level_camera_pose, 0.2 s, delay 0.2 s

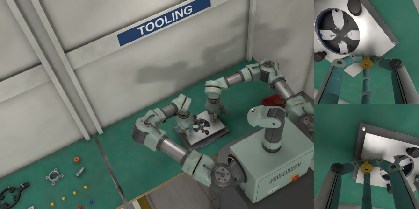R 80 1479 1106, 0 100 0, -99 0 -16, 24, tips 0 -20 146, 18 8 146, -17 11 146. L -76 1479 1028, -1 100 0, 21 0 -98, 24, tips 0 20 146, 18 -9 146, -17 -11 146. Base. Camera 1535, -12 76 64, 99 16 0
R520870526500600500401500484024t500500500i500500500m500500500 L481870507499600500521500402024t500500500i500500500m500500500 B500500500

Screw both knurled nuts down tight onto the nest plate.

R520870526500600500401500485026t500498500i501501500m499500500 L481870507499600500521500402025t500502500i501500500m499499500
